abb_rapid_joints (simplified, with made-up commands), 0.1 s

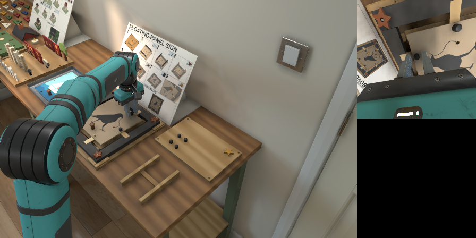R joints 33 15 92 0 72 -54, 680 -406 851, 0 0 -100, -35 94 0, 26. Base. Camera -246 -197 1642, 68 -31 -67, -41 -91 0
MoveAbsJ [33.2,15.4,92.2,0.0,72.3,-53.9], v10, fine, tool0;
g_MoveTo 26.0;
Set_base [0.0,0.0,0.0];

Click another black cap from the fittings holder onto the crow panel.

MoveAbsJ [33.3,15.0,91.3,0.0,73.6,-53.9], v40, fine, tool0;
Set_base [0.1,0.1,0.0];
